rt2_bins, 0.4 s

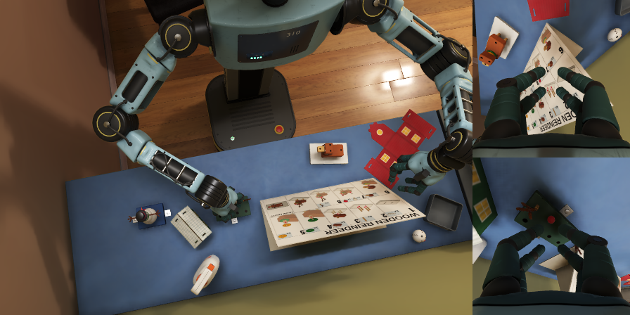R 491 -192 792, 19 19 -96, -71 71 0, 20, tips 19 -18 131, 19 18 131, -19 18 131, -19 -18 131. L 515 284 971, 16 -22 -96, 86 51 3, 17, tips 18 17 131, 19 -16 131, -19 -17 131, -19 16 131. Base. Camera 529 -186 1869, -18 4 -98, 19 98 0

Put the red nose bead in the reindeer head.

0 128 128 117 128 128 126 210 128 128 128 128 128 128 128 128 128 128 128 128 128 128 128 128 128 128 217 128 128 128 128 128 128 128 128 128 128 128 128 128 128 128
